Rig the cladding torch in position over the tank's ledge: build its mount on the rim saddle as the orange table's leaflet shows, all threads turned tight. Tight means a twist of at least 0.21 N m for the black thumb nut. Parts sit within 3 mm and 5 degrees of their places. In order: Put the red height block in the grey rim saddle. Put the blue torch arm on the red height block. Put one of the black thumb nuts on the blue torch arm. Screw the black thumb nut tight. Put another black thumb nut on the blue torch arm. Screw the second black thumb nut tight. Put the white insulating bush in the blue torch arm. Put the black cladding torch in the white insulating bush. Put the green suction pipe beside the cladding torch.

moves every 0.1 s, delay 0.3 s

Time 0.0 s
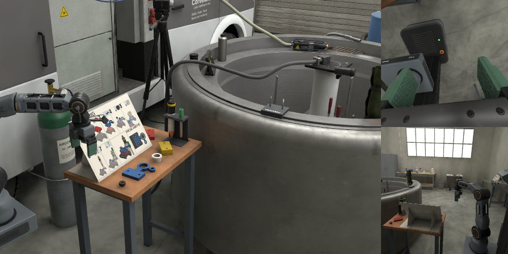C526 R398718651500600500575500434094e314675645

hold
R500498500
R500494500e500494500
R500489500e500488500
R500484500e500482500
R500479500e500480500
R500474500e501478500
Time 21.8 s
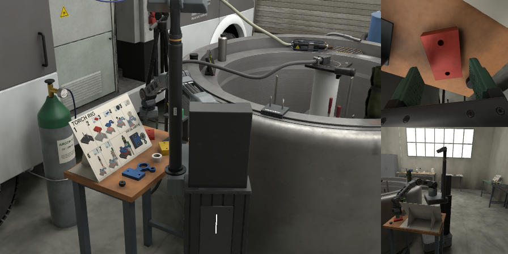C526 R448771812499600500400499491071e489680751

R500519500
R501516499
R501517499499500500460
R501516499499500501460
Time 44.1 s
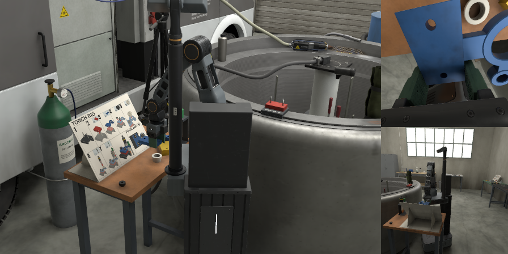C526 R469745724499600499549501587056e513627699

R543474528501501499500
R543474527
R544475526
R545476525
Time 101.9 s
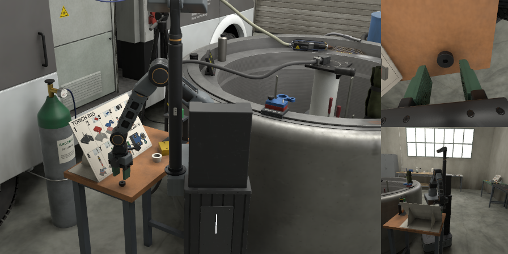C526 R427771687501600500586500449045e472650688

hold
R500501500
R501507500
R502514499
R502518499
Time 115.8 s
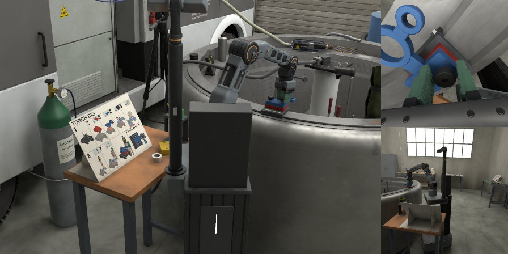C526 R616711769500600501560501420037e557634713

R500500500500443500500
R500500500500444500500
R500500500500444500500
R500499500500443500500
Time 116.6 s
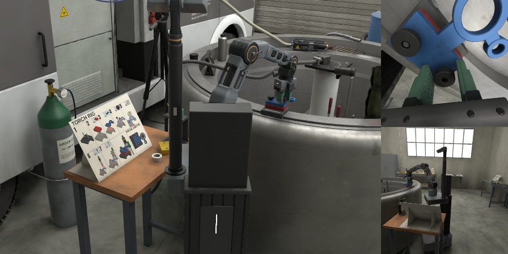C526 R615711769499600501575500566037e557634714

R500500500500444500500
R500500500500443500500
R500500500500447500463
R500500500500464500500
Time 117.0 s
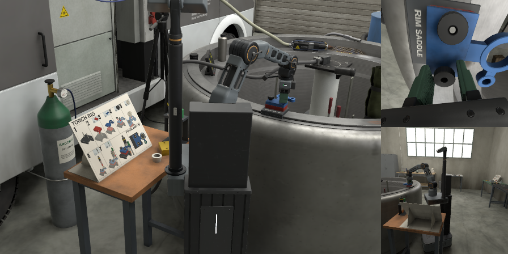C526 R615711769499600500491500600037e557634714

R500500500500482500500
hold
hold
R500500500500500500500
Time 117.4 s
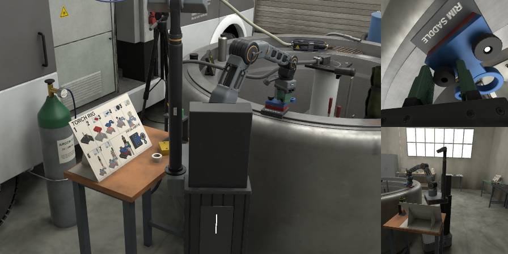C526 R615711769500600500449500586032e557634714

hold
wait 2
R500500500500523499500
R500500500500546499500
R500500500500556500500
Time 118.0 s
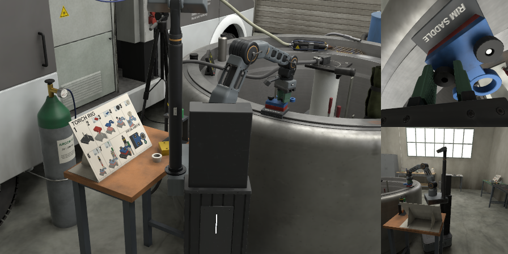C526 R615711769500600500448500586029e557634714

R500500500500556500500
R500500500500556500500
R500500500500556500500
R500500500500557500500
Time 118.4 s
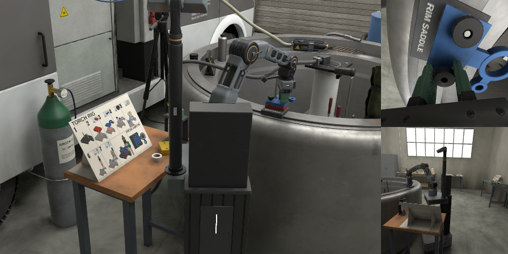C526 R615711769500600500528500596029e557634714

R500500500500556500500
R500500501500556500500
R500500501500557500500
R500500501500557500500
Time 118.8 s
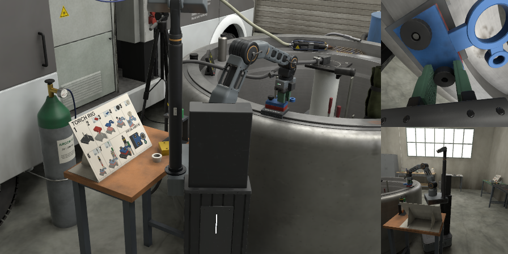C526 R615711769499600500585500553029e557634714

R500500501500556499500
R500500501500557499500
R500500501501557500500
R500500501501556500500
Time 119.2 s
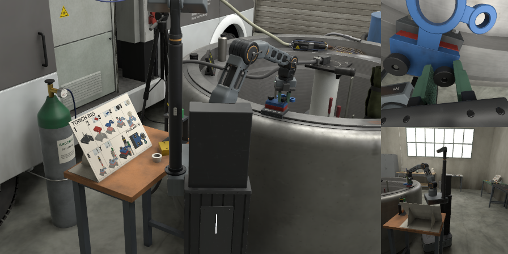C526 R615711769500600500597501474029e557634713

R500500501500556500500
R500500501500556500500
R500500501500557500500
R500500501500556500500
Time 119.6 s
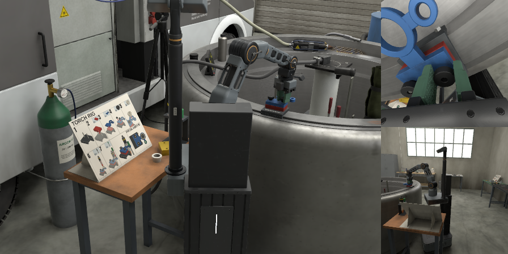C526 R615711769500600501536501407029e557634713

R500500501500556499500
R500500500500557500500
R500500500500556500500
R500500500500556500500
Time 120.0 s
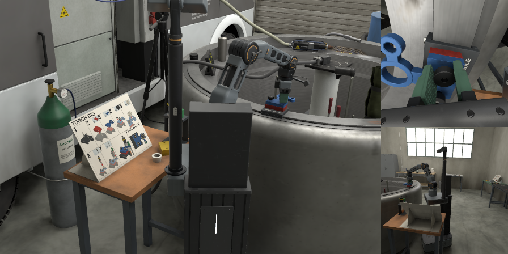C526 R615711769500600500466500406029e557634713

R500500500500556500500
R500500500500557499500
R500500500500556499500
R500500500500556500500
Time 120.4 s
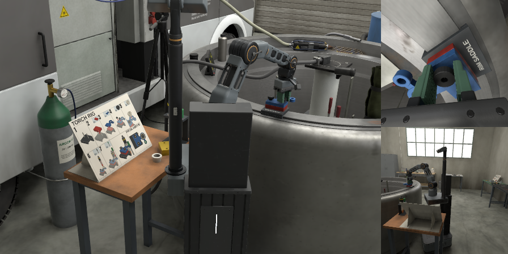C526 R615711769500600500408500462029e557634714

R500500500500553500510
R500500500500538499508
R500500500500520499500
R500500500500507500500
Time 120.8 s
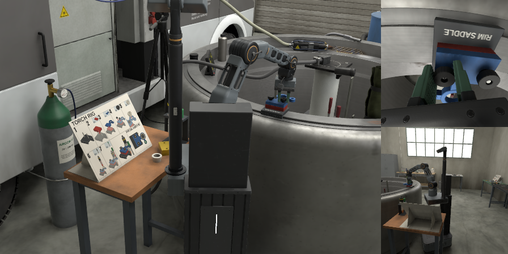C526 R615711769500600500412500547029e557634714

hold
hold
hold
hold
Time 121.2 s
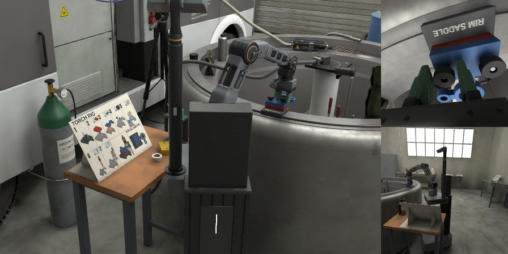C526 R615711769500600500417500556037e557634714

hold
R500500500500477500500
R500500500500454500500
R500500500500445500500
R500500500500444500500
R500500500500443500500
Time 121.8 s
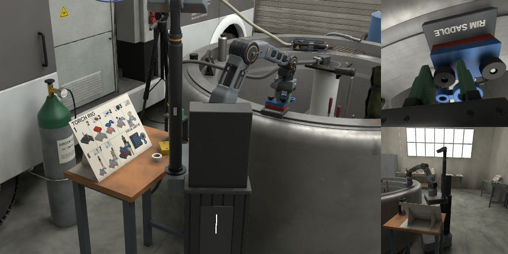C526 R615711769500600500407500536037e557634714

R500500500500443500500
R500500500500443500500
R500500500500443500500
R500500500500444500500
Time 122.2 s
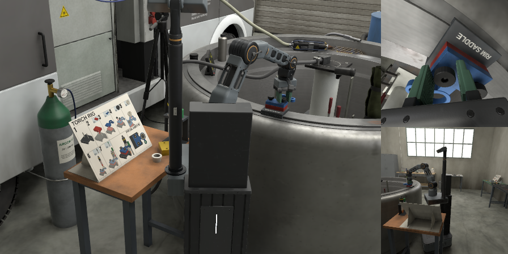C526 R615711769501600500410501457037e557634713

R500500500500444500500
R500500500499443500500
R500500500499443500500
R500500500500443500500
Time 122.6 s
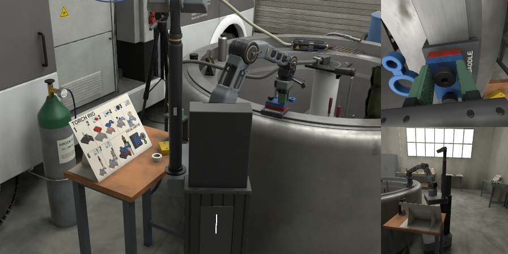C526 R615711769501600501471501404037e557633713

R500500500500444500500
R500499500500444500500
R499500500499444500500
R500500500499443500500
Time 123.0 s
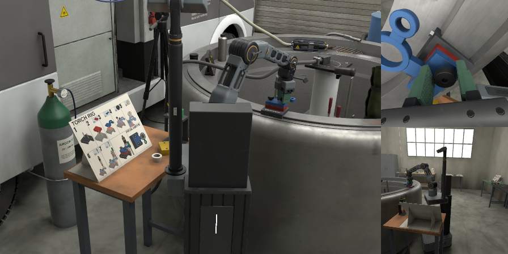C526 R616711769500600501551501414037e557634713

R500500500500443500500
R500500500500443500500
R500500500500443500500
R500500500500443500500
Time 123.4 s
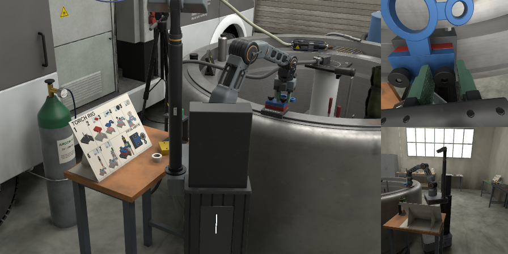C526 R615711769500600500598500479037e557634713

R500500500500444500500
R500500500500444500500
R500500500500443500500
R500500500500443500500
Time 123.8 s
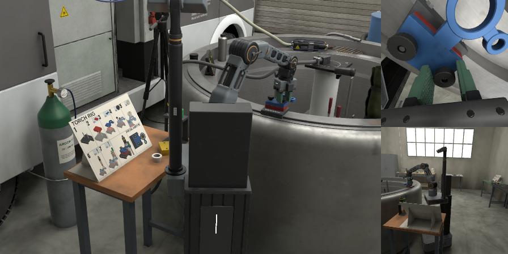C526 R615711769499600501581500558037e557634713

R500500500500443500500
R500499500500444500500
R500500500500447499463
R500500500500463499500
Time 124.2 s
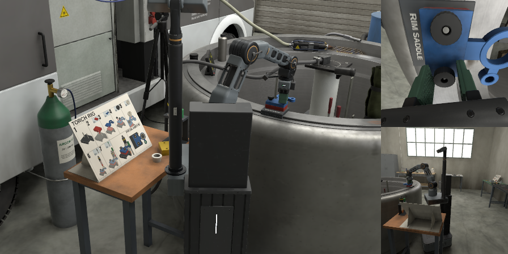C526 R615711769499600500501500600037e557634714

R500500500500482500500
hold
R500500500500499500500
hold
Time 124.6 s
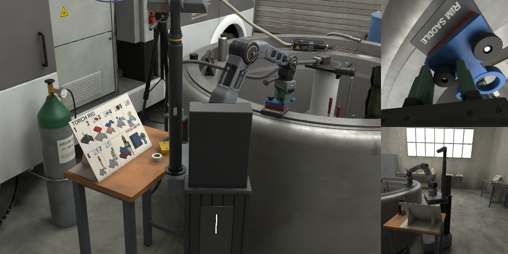C526 R615711769500600500450500587034e557634714

hold
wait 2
R500500500500523500500
R500500500500546500500
R500500500500555500500
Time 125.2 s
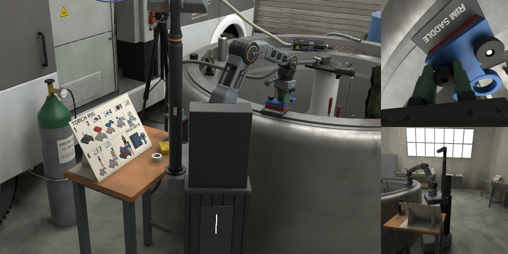C526 R615711769500600500448500586029e557634714

R500500500500556500500
R500500500500557500500
R500500500500557500500
R500500500500556500500
